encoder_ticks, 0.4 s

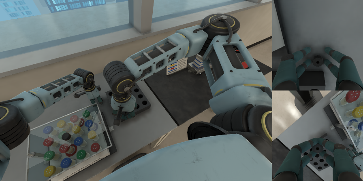R joints 101 38 -101 133 -87 81 -142, 313 -83 183, 0 0 -100, 57 82 0, 0, tips 19 -5 130, 19 7 130, -19 11 130, -19 -10 131. L joints 79 3 -107 52 -89 69 50, 546 25 20, 0 0 -100, 100 0 0, 34, tips 19 25 132, 19 -25 131, -19 -26 131, -19 25 131. Torso joints 742. Base. Camera 120 -34 612, 53 -27 -81, -45 -89 0
3195,2484,902,3558,1064,2975,434,0,19,-5,130,19,7,130,-19,11,130,-19,-10,131,2944,2085,832,2639,1040,2837,2622,34,19,25,132,19,-25,131,-19,-26,131,-19,25,131,742,0,0,2048

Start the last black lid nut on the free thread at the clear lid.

3195,2484,902,3558,1064,2975,434,0,19,1,127,19,-6,124,-19,-1,125,-19,3,125,2938,2051,835,2602,1042,2841,2619,34,19,25,132,19,-25,131,-19,-25,131,-19,26,131,742,0,0,2048
